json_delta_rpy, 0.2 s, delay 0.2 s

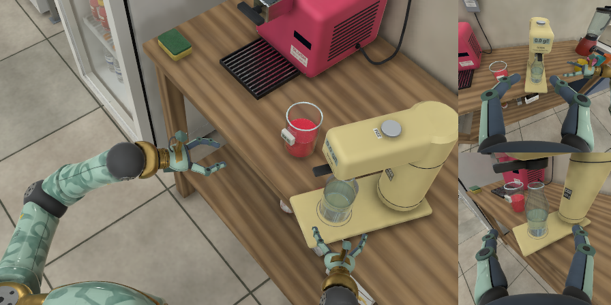R 317 -386 190, 95 -3 -30, -3 -100 0, 83, tips 0 -50 96, 0 49 97. L 375 -134 341, 38 -88 -27, -92 -40 0, 34, tips 0 23 97, 0 -21 97. Camera -178 -239 1179, 55 8 -83, 14 -99 -1

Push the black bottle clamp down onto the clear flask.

{"right": {"position": {"x": 11.7, "y": -2.3, "z": -24.2}, "rotation": {"roll": 0.0, "pitch": -0.7, "yaw": -0.2}}, "left": {"position": {"x": 7.7, "y": -40.8, "z": -18.4}, "rotation": {"roll": 0.8, "pitch": 0.4, "yaw": 0.6}, "grip": 0.38}}
